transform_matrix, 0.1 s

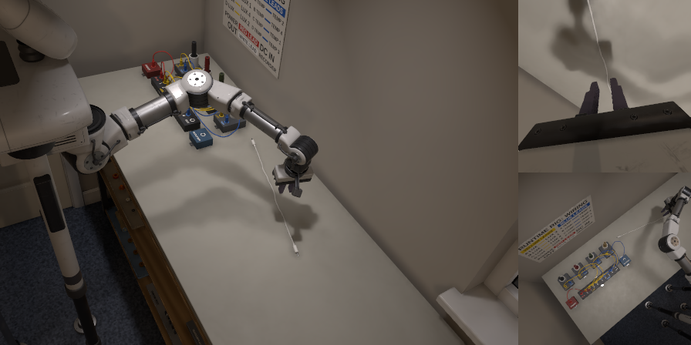R 779 -219 970, 7 26 -96, -97 25 -1, 22. Base. Camera 81 -1036 2047, 42 59 -69, 86 -50 10
matrix: -0.236 -0.969 0.073 0.779 -0.934 0.247 0.259 -0.219 -0.269 -0.007 -0.963 0.970; gripper: 0.022
base: 0.000 0.000 0.000

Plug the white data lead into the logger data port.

matrix: -0.218 -0.971 0.099 0.792 -0.892 0.240 0.383 -0.166 -0.396 -0.005 -0.918 0.970
